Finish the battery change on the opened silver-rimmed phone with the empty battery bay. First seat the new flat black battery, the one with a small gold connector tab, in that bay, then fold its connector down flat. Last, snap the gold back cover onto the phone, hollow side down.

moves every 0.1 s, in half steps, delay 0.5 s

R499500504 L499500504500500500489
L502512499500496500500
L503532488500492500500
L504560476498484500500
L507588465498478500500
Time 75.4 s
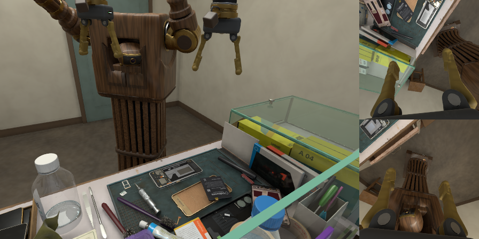C525 R442520401500600500403500524100e375463435 L526526383500600502403500524100e487435441

L507606456498472500500
L507618452496468499500e512578384
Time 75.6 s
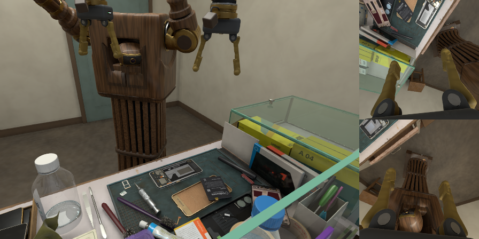C525 R442520401500600500403500524100e375463435 L526526383500600502403500523089e487435441

L508620449496468499500e511588385
L506618448496470499500e512596390
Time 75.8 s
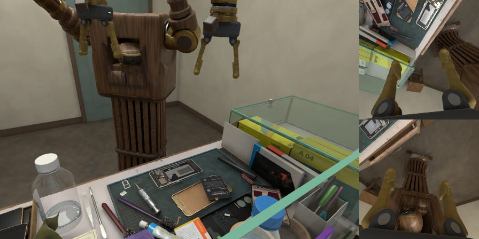C525 R442520401500600500403500524100e375463435 L527530381500600502402499520089e488436437

L506612448496474499500e514598399
L508606450496480499500e514600409
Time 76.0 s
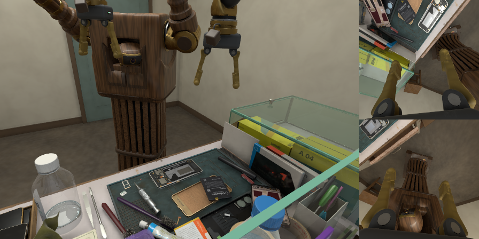C525 R442520401500600500403500524100e375463435 L527538378500600502401500513089e490440430

L508600450498484500500e515604415
L506598448498486501500e515608421
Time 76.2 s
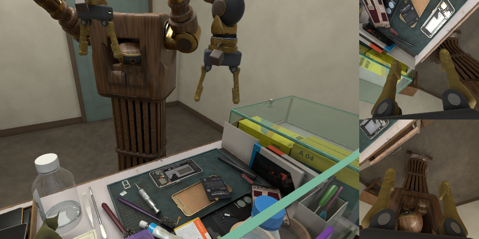C525 R442520401500600500403500524100e375463435 L528548373500600501400500503089e491445423

L507596446498486501500
L507594446498488500500
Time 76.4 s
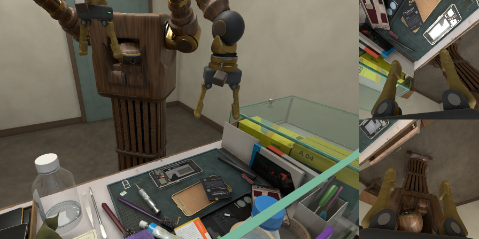C525 R442520401500600500403500524100e375463435 L528558369500600501400500496089e493451415

L507584452498490500500
L505568462498492500500
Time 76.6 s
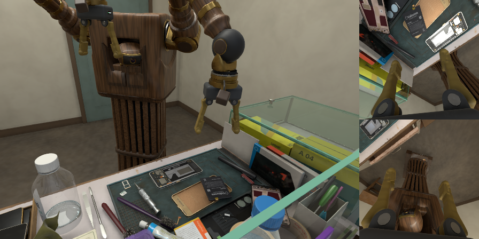C525 R442520401500600500403500524100e375463435 L529567364500600501400500491089e495458409

L504546476
hold
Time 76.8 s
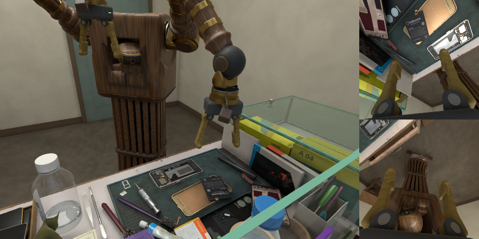C525 R442520401500600500403500524100e375463435 L529575360500600501401500487089e496465404

L500508498498498500500
hold
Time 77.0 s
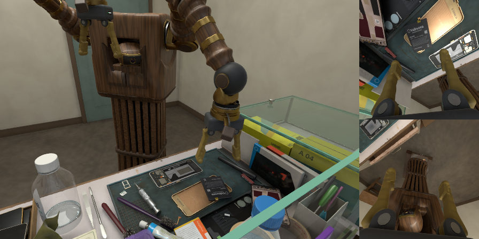C525 R442520401500600500403500524100e375463435 L530581356500600501401500484089e497468402

L501498502
hold
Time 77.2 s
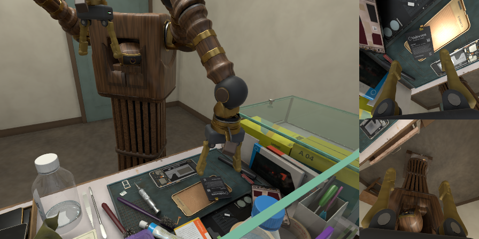C525 R442520401500600500403500524100e375463435 L530586353500600501402500482089e498475398

hold
hold
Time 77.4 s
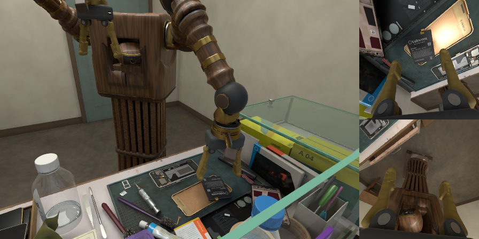C525 R442520401500600500403500524100e375463435 L530588352500600501402500481089e499477397

L501496504
L503494505
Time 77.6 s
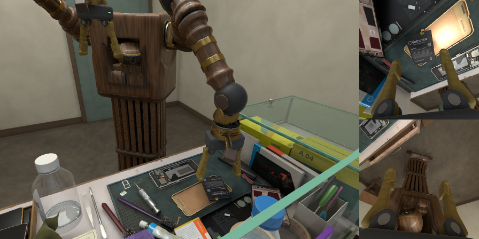C525 R442520401500600500403500524100e375463435 L530588352500600500402500481089e499478397

hold
hold
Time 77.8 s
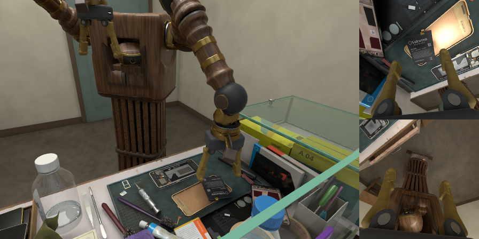C525 R442520401500600500403500524100e375463435 L530588352500600500402500481089e499478397

L501498504
hold
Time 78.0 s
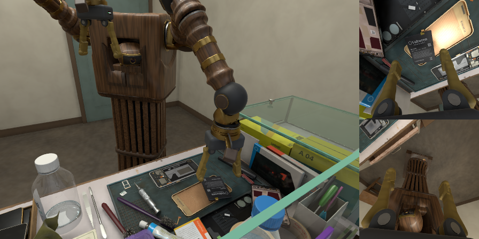C525 R442520401500600500403500524100e375463435 L530588352500600500402500481089e499478397

hold
L500514502
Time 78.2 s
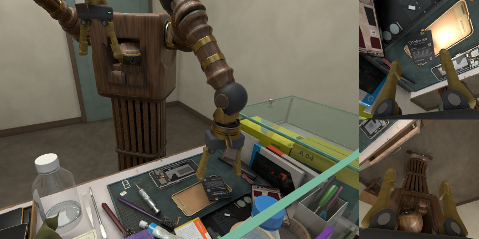C525 R442520401500600500403500524100e375463435 L530588352500600500402500481089e499477397

L502530500498500501500
L502538500
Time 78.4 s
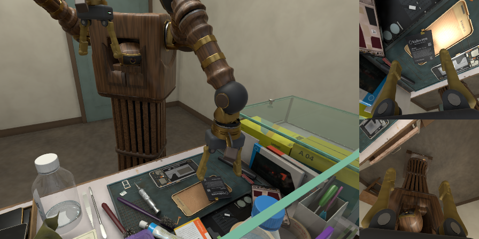C525 R442520401500600500403500524100e375463435 L530588352500600500402500481089e499477397

L502534500
L501528502
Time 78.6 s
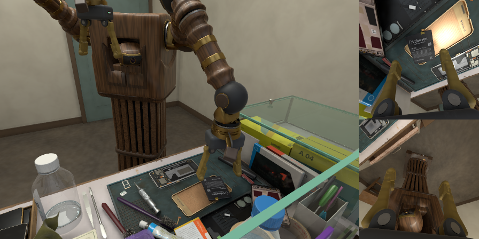C525 R442520401500600500403500524100e375463435 L530588352500600500402500481089e499477397

L499524504
L501516504
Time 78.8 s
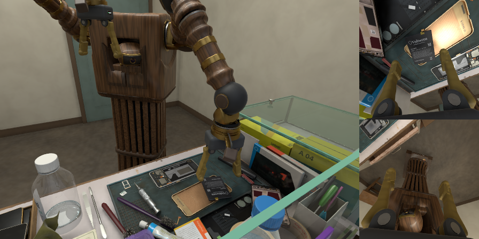C525 R442520401500600500403500524100e375463435 L530590352500600500402500481089e499479397

hold
hold
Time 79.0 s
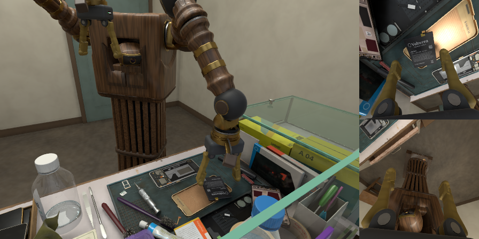C525 R442520401500600500403500524100e375463435 L530593351500600500402500481089e501481396

hold
L501498504500500500468
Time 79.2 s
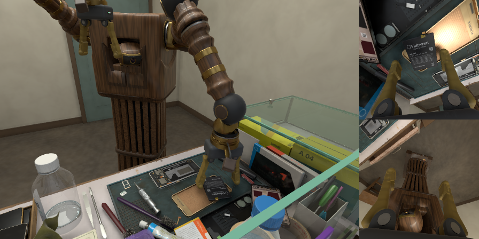C525 R442520401500600500403500524100e375463435 L530595351500600500402500481089e501482395

hold
hold
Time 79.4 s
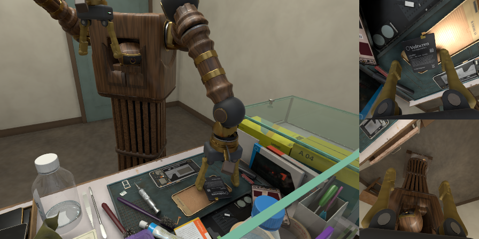C525 R442520401500600500403500524100e375463435 L530597351500600500402500481089e501483395

hold
L503500503
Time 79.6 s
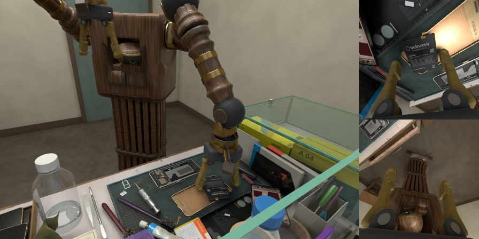C525 R442520401500600500403500524100e375463435 L530597351500600500402500481089e501483395

hold
L503500503498500500495
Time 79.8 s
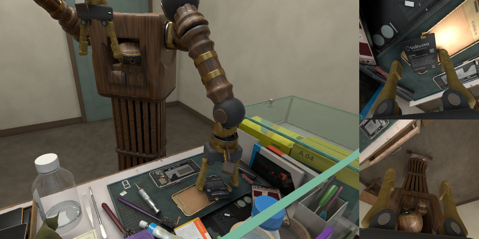C525 R442520401500600500403500524100e375463435 L530597351500600500402500481071e501483395

hold
hold
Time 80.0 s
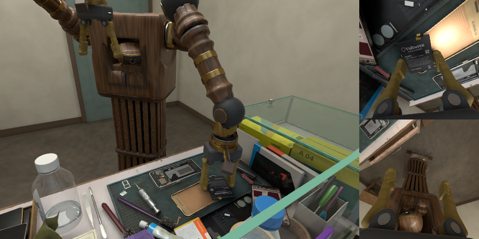C525 R442520401500600500403500524100e375463435 L530597351500600500402500481061e501483395

hold
hold
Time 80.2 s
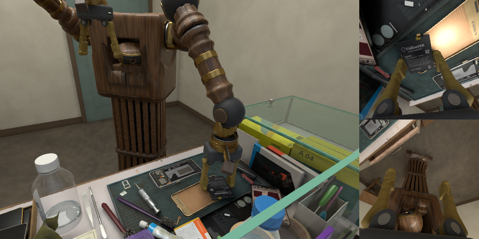C525 R442520401500600500403500524100e375463435 L530597351500600500402500481061e501483395

hold
L501480504500504500500e484520496
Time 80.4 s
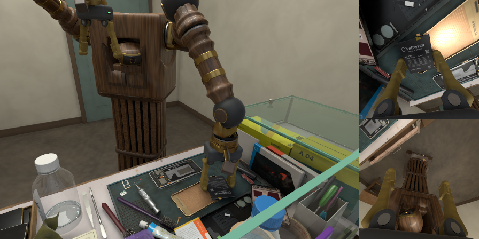C525 R442520401500600500403500524100e375463435 L530597351500600500402499481061e502483395

L496462507500510500500
L487456511500524500500
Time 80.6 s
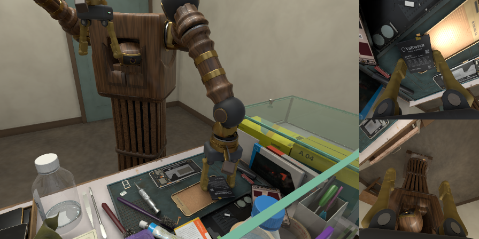C525 R442520401500600500403500524100e375463435 L530597351500600500402500481061e502483395

L477466517500538500500
L467482525500552500500
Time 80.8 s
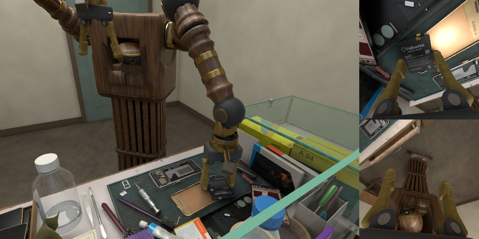C525 R442520401500600500403500524100e375463435 L530597351500600500402500481061e502483395

L462494530500560500500
L457498533500564500500
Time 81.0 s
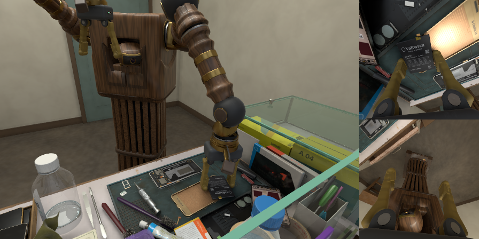C525 R442520401500600500403500524100e375463435 L530596351500600500402500482061e501483395

L455500534500566500500
L455500534500568500500e481504502
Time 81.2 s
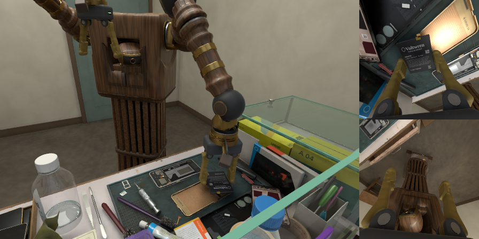C525 R442520401500600500403500524100e375463435 L528591353500600500400500492061e500478397

L453500534500568502500e481504502
L453500534500568502500
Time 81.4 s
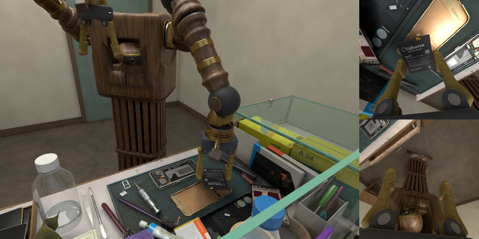C525 R442520401500600500403500524100e375463435 L525591355500600500400500509061e499476398

L453500534500568502500
L455502534500566500500
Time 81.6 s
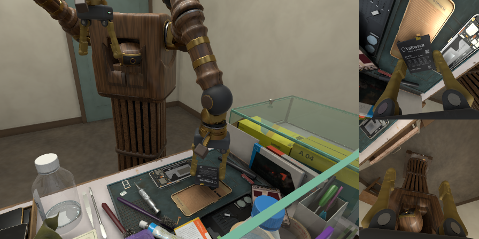C525 R442520401500600500403500524100e375463435 L521591357500600500404500527061e499473399

L459500533500562500500
L467500527500550500500
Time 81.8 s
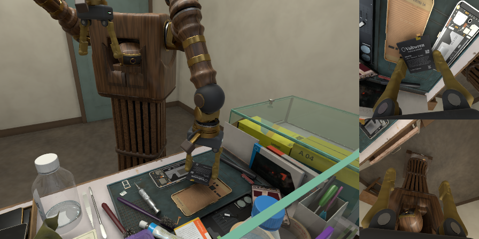C525 R442520401500600500403500524100e375463435 L518591360500600500411500546061e499471400

L474500521500538500500
L485500513500522502500
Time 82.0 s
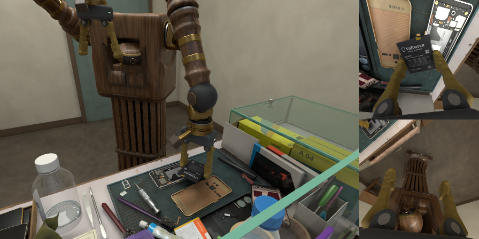C525 R442520401500600500403500524100e375463435 L513591362499600500422500562061e498470401

L494498509
L499498506500504500500
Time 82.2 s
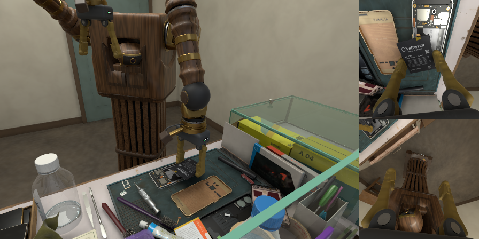C525 R442520401500600500403500524100e375463435 L510591364500600500435500576061e498468402

hold
hold
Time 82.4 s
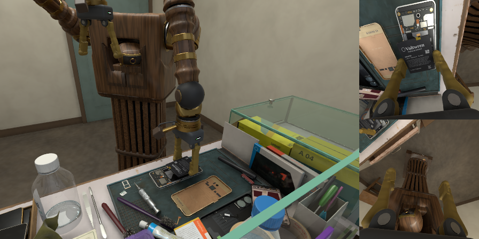C525 R442520401500600500403500524100e375463435 L507592366500600500445500583061e498468402

L501498502
L501504502
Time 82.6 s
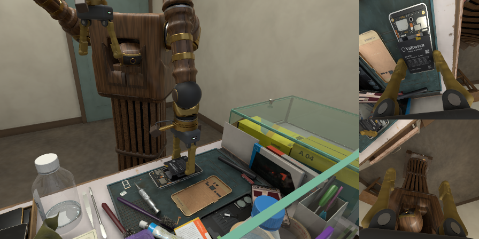C525 R442520401500600500403500524100e375463435 L506592367499600500448499586061e498467402

L502514500
L502522500
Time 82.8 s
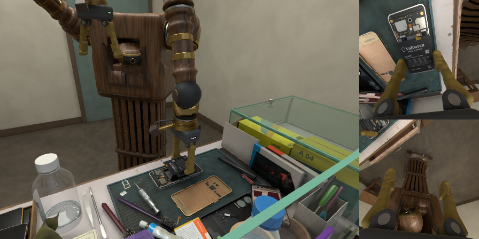C525 R442520401500600500403500524100e375463435 L506592367499600500449499586061e498467402

L502522500498502500500
L503518503
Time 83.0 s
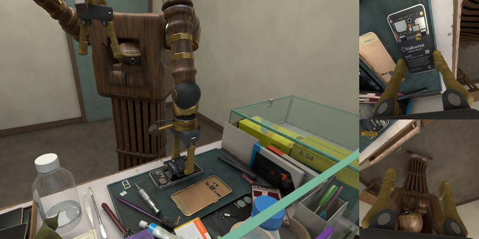C525 R442520401500600500403500524100e375463435 L506592367500600500449500586061e498467402

hold
hold
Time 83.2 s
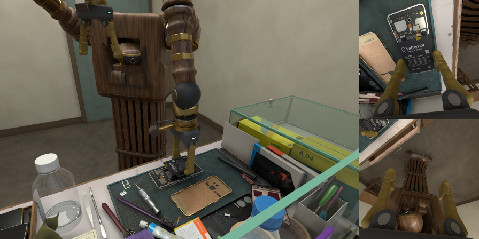C525 R442520401500600500403500524100e375463435 L506593367500600500449499586061e498468402

hold
L503506505500500500510
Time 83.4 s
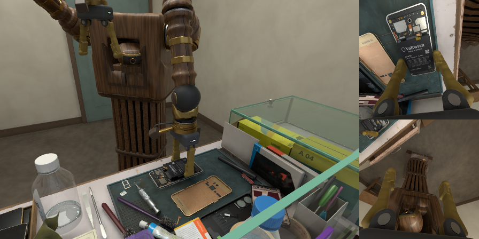C525 R442520401500600500403500524100e375463435 L506595366500600500449500586061e498470401

L503506505500500500507
L501504504
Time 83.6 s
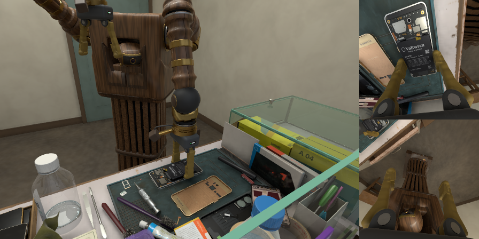C525 R442520401500600500403500524100e375463435 L506595366500600500450500586061e498470401

hold
hold
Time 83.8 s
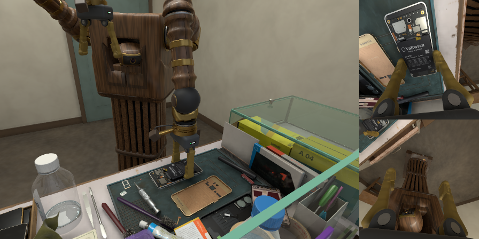C525 R442520401500600500403500524100e375463435 L506595366500600500450500586061e499470401

L500490502
L498482501
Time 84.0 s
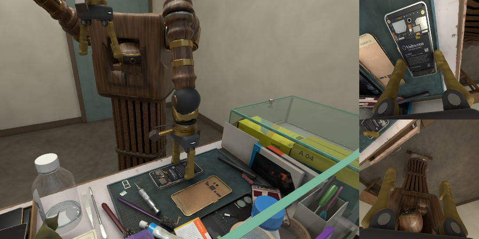C525 R442520401500600500403500524100e375463435 L506596367500600500450500586071e499470401

L494480499
L490484498
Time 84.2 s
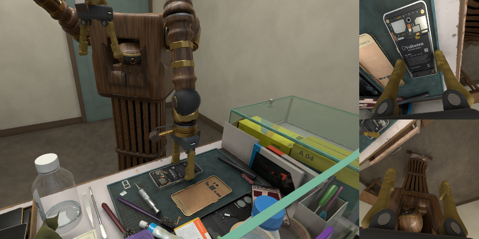C525 R442520401500600500403500524100e375463435 L506596367500600500450500586068e499471400

L492490498
hold
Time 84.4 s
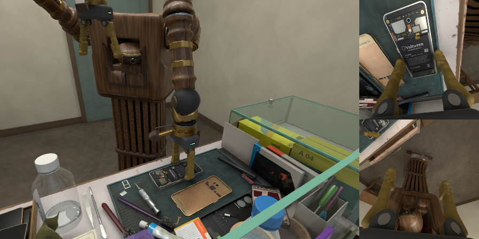C525 R442520401500600500403500524100e375463435 L506596366500600500450500586068e499471400

hold
L501498502
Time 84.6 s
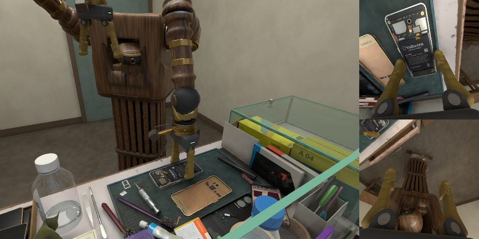C525 R442520401500600500403500524100e375463435 L506595366500600500450500587068e498470401

hold
hold
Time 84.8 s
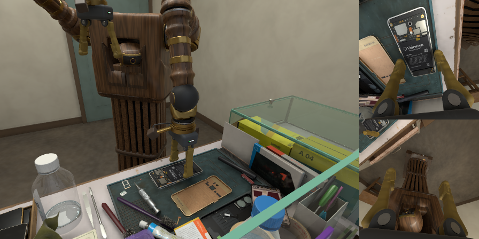C525 R442520401500600500403500524100e375463435 L504593366500600500450500587068e497469402

hold
hold
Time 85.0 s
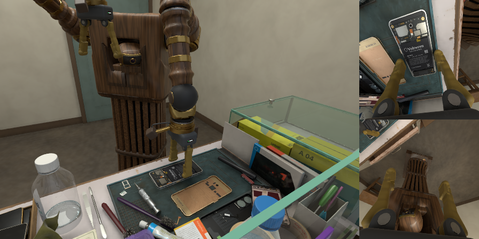C525 R442520401500600500403500524100e375463435 L504593366500600500450500587068e497469402

hold
L503500503
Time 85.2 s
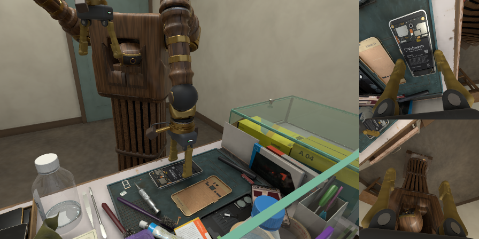C525 R442520401500600500403500524100e375463435 L504593365500600500450500587068e497469402

hold
hold
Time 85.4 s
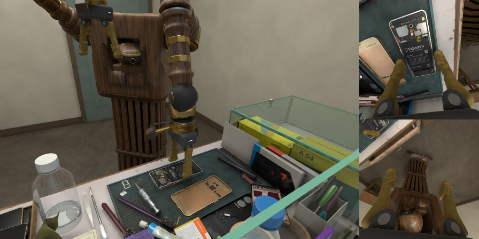C525 R442520401500600500403500524100e375463435 L504593365500600500450500587068e497469402

hold
L501498504500500500460
